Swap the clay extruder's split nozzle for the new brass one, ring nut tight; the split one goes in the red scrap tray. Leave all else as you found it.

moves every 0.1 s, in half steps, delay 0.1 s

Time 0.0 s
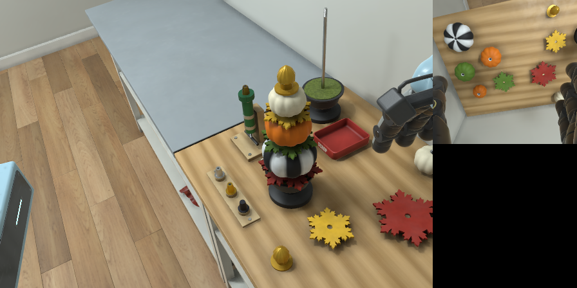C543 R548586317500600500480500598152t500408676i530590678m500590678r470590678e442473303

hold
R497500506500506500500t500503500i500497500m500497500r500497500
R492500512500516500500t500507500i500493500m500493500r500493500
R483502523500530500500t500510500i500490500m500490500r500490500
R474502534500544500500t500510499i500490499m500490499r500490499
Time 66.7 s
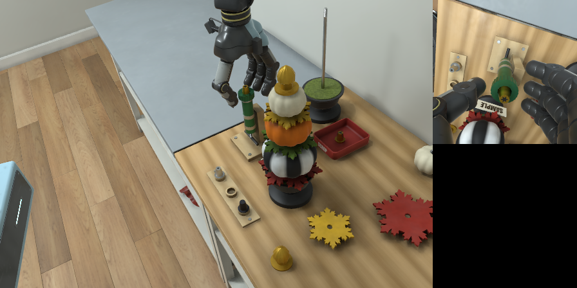C543 R496637442500600500572500570052t500461676i530536678m500537678r470536678e443494371

R501500499503398500500
R501500499500400500500
R501500499500400500500
R501500499500400500500
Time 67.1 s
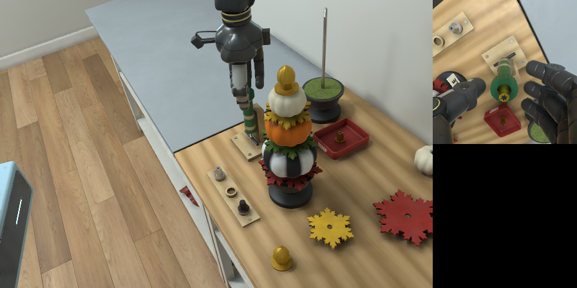C543 R496637442500600500506500600052t500461676i530536678m500537678r470536678e451495364

R501500499501400501500
R503500500501400501500
R501500501501400501500
R500500500500400500500
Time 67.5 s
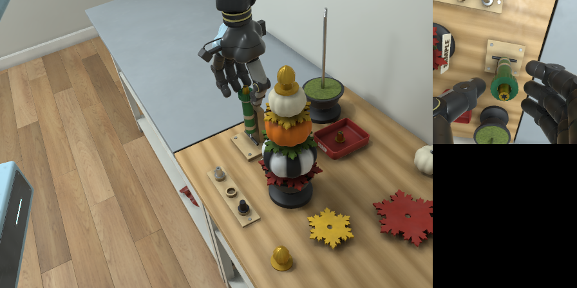C543 R496637442500600500439500579052t500461676i530536678m500537678r470536678e458498358

R501500501501400499500
R501500501503400500500
R501500499501400501500
R503500500500402500500
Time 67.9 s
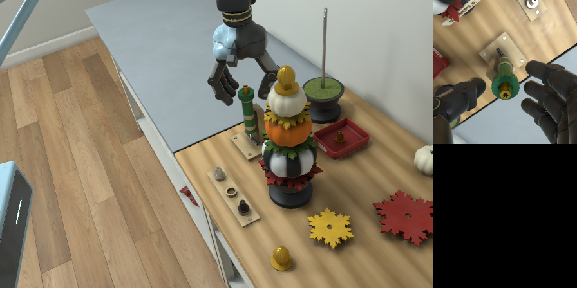C543 R496637442500600500402500519052t500461676i530536678m500537678r470536678e466502352

R500500503500402500500
R500500503501404499500t500504500i500497501m500496500r500497500
R500500500500404500500t500508500i500494501m500493500r500493500
R499500499500406500500t500511500i500491500m500490500r500490500
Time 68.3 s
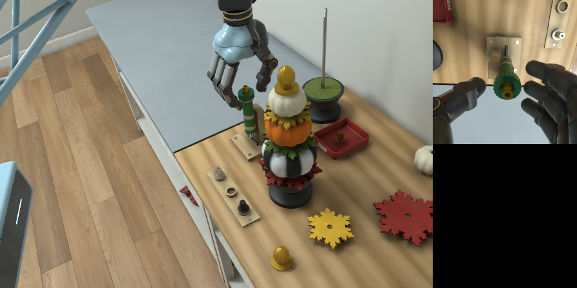C543 R497637442500600500413500451051t500462676i530536678m500536678r470536678e472507347

R499500501501416501500t500512500i500489500m500489500r500489500
R500500500503432500500t500501499i500500499m500500499r500501500
R500500500501460499500t500501499i500501500m500499499r500502500
R500500503500486500500t500504497i500500499m500497498r500501499
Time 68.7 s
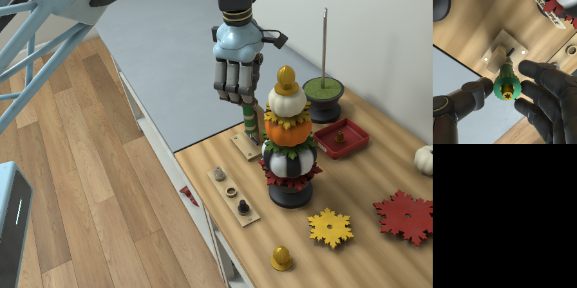C543 R496637442500600500460500408036t500472676i530527678m500531678r470527678e478513342

R499500501t500508497i500497499m500494499r500497499
R500500500
R500500500500508500500t500507498i500495499m500491498r500495499e501502499
R500500500500532500500t500507498e496494504
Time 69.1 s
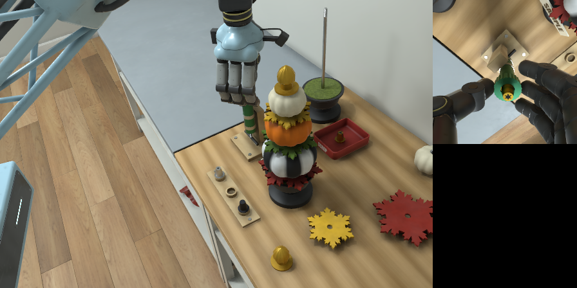C543 R496637442500600500462500408033t500474674i530526677m500531678r470527677e478513342

R501500499500558500500t500507498m500491498
R500500497500580500500t500507498i500498500m500490498r500498500
R499500499500592500500
R499500499500598500500t500508498
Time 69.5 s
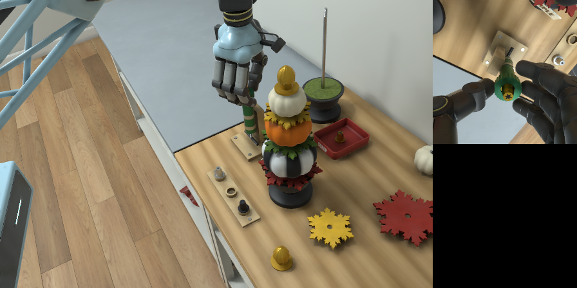C543 R497637442500600500432500427032t500475674i530522676m500531678r470523676e476510344

R499500499499598501500i500499500r500499500
R499500499499598501500
R497502500499598499500i500499500m500490498
R497500500499598499500
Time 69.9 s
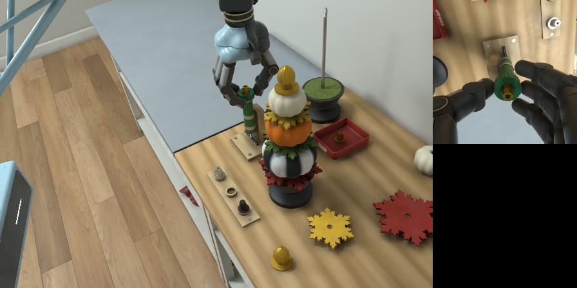C543 R497637442499600500401499488032t500475674i530521677m500530678r470522676e469504349

R496502501500598500500
R496502501500600500500t500509498
R496502501499602501500
R494502503499602501500
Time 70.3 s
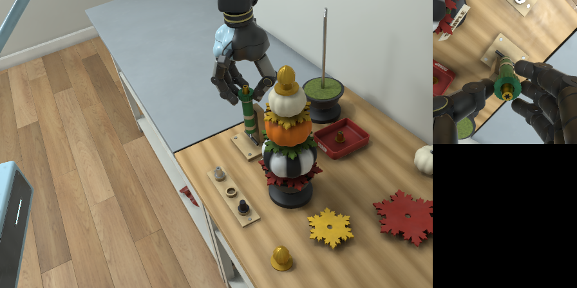C543 R497637441500600500417500556032t500475675i530521677m500530678r470522676e462499355

R496502501500602500500t500510497
R494502503500602500500
R494502503500602500500
R496504504499600501500
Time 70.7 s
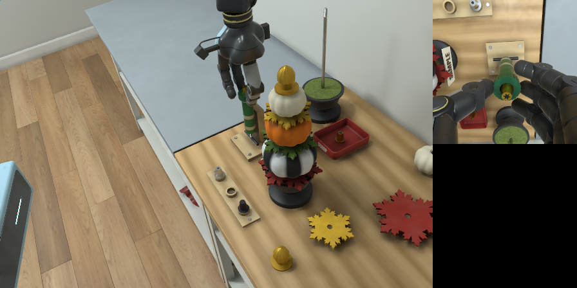C543 R497637441500600500476500597032t500474675i530520676m500529678r470522676e454496362

R494504505500600500500
R495504507500602500500
R495504507499602499500m500492498
R495504507499602499500
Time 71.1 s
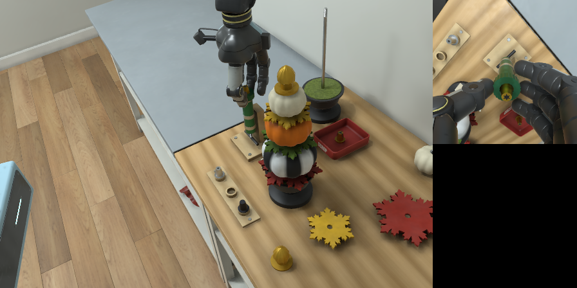C543 R496637441500600500546500589032t500474675i530520676m500529678r470522676e447494368

R497504506500602500500
R498504507500602500500
R498504507500602500500
R498504507499602499500
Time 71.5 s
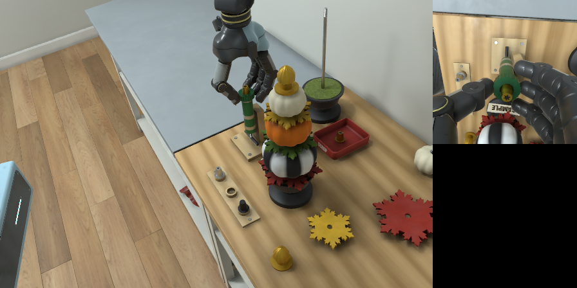C543 R496637441500600500594500535032t500474675i530520676m500529678r470522676e439493375

R500504506499602499500
R501504504499600499500i500499500m500490498r500499500
R501504504500600500500
R501504504500602500500
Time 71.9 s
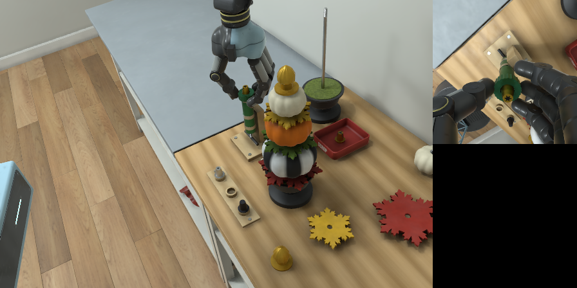C543 R495637442500600500593500464032t500475675i530520676m500530678r470521676e432494382

R501504504500602500500
R501504501499602499500
R501504501497602500500
R501504501499602501500
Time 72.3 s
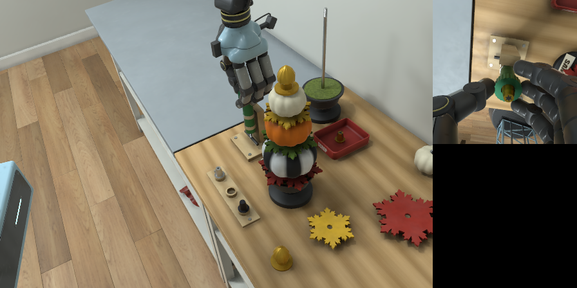C543 R496637442500600500546500411032t500476675i530520676m500531679r470521676e425495388

R500504500500602500500
R501504499499602499500i500499500m500487497r500499500
R500504497499602499500
R499504499500596500500
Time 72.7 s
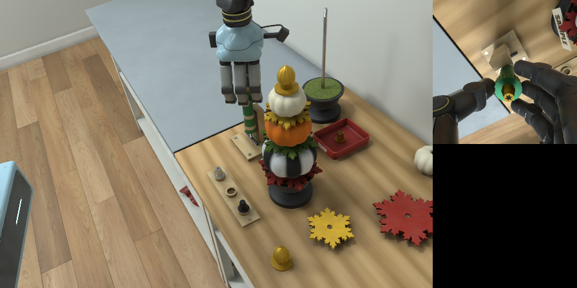C543 R496637443500600500474500403032t500476675i530519676m500531679r470521676e418498395

R499504499500586500500
R497504500499564501500t500505499m500492499
Rt500501500m500499500
R497504500500504500500t500499500i500501500m500501500r500501500
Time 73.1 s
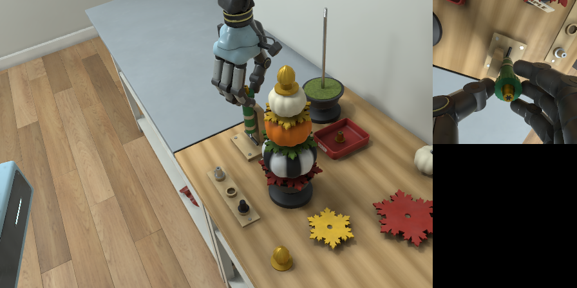C543 R497637443500600500422500437032t500475675i530519676m500531679r470520676e412502400

R496504498500490500500
R496504498500476500500t500499500i500502500m500501500r500502500
R499502499500456500500i500502500r500502500
R499500499500434500500t500497500i500505500m500504500r500505500
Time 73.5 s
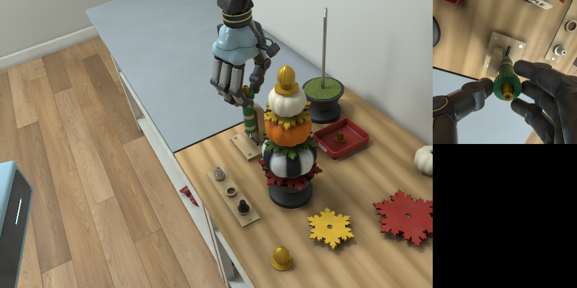C543 R496637443500600500427500432035t500473675i530520676m500532679r470521676e412502400

R497498500500414500500t500491500i500512501m500507500r500511501
R497500500501404501500t500487500i500514501m500508499r500513501
R499500501501400501500t500490500i500511501m500505499
R500498500501398501500t500495500m500501499r500506501
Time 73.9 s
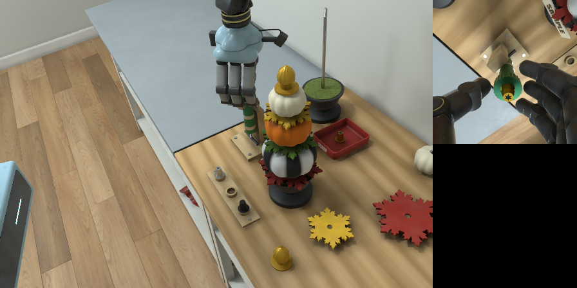C543 R496638443500600500474500403048t500466675i530530677m500538679r470530677e418499395

R497498500501398501500i500503501m500498500
R499498499501396501500m500497500
R499500499501396501500r500501500
R499500499503396500500
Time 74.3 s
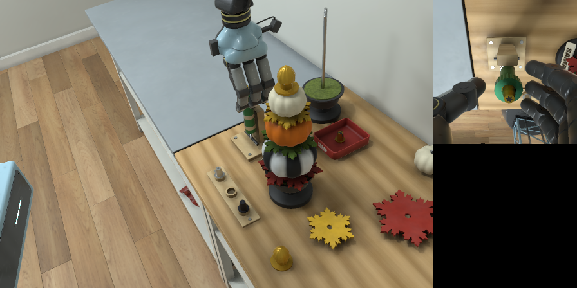C543 R496637443500600500554500416053t500461675i530536678m500538678r470536678e427495387

R500500497503396500500m500499500
R500498497500396500500
R500498497500394500500
R499498499501394501500
